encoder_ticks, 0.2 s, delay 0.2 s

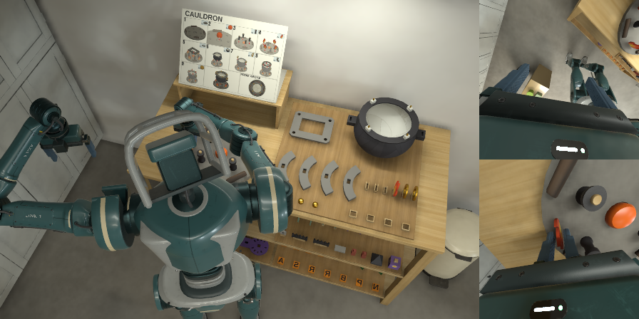R joints 68 -8 -77 38 64 -82 68, 554 31 71, 0 0 -100, -38 -92 0, 18. L joints 137 84 -103 122 -67 115 -137, 299 364 403, 0 0 -100, 0 -100 0, 110. Torso joints 467. Base. Camera -483 -111 1469, 55 -3 -84, -10 -99 -4
2818,1958,1168,2479,2780,1116,2818,18,3605,2999,871,3440,1291,3353,494,110,467,0,0,2048

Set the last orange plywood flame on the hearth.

2850,1993,1192,2565,2788,1052,2854,18,3606,2999,871,3440,1291,3353,494,110,467,0,0,2048
